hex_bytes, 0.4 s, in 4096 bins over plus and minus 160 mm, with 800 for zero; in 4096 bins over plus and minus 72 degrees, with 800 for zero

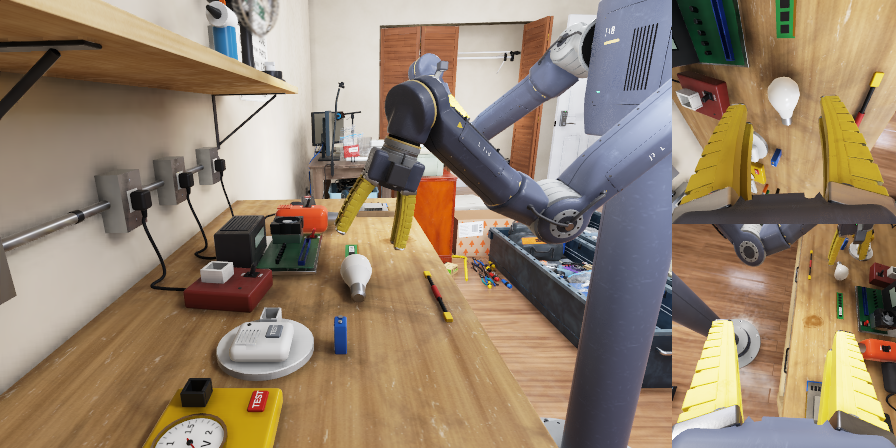R 278 49 1086, 1 65 -76, -100 -2 -3, 110. L 55 222 674, -33 94 1, 94 33 8, 86. Camera 317, -1 28 96, 100 2 0

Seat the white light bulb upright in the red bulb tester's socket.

8008008008008008000028027FD926800800800380
